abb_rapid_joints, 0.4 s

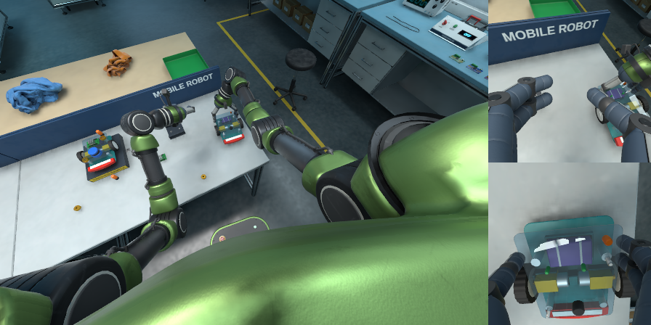R joints -2 48 44 41 -93 92, 719 -127 914, -4 1 -100, 3 -100 -1, 107, tips 0 -63 146, 12 61 147, -12 62 147. L joints -6 15 117 47 -85 77, 654 63 1110, 78 -21 -58, -26 -97 0, 40, tips 0 29 145, 12 -28 147, -12 -28 146. Torso joints 649. Base. Camera 94 -20 1633, 41 -14 -90, -33 -94 0
T_ROB_R: MoveAbsJ [-1.9,47.8,43.7,40.6,-92.5,92.2], vmax, fine, tool0;
T_ROB_R: g_MoveTo 107.3;
T_ROB_R: Set_thumb [0.0,-62.8,146.1];
T_ROB_R: Set_index [11.5,61.4,146.7];
T_ROB_R: Set_middle [-11.5,61.8,147.0];
T_ROB_L: MoveAbsJ [-5.9,15.4,116.8,47.4,-85.2,77.3], vmax, fine, tool0;
T_ROB_L: g_MoveTo 40.0;
T_ROB_L: Set_thumb [0.0,29.4,145.3];
T_ROB_L: Set_index [11.5,-27.8,146.7];
T_ROB_L: Set_middle [-11.5,-27.6,146.5];
Set_torso [649.4];
Set_base [0.0,0.0,0.0];

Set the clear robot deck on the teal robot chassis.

T_ROB_R: MoveAbsJ [-1.9,48.3,41.9,40.6,-91.5,91.4], vmax, fine, tool0;
T_ROB_R: g_MoveTo 92.3;
T_ROB_R: Set_thumb [0.0,-32.2,147.3];
T_ROB_R: Set_index [11.5,34.7,148.6];
T_ROB_R: Set_middle [-11.5,36.7,148.9];
T_ROB_L: MoveAbsJ [-5.9,15.5,116.7,47.4,-85.2,77.3], vmax, fine, tool0;
T_ROB_L: g_MoveTo 40.2;
T_ROB_L: Set_thumb [0.0,29.5,145.2];
T_ROB_L: Set_index [11.5,-27.6,146.7];
T_ROB_L: Set_middle [-11.5,-27.7,146.4];
Set_base [0.1,0.1,0.0];
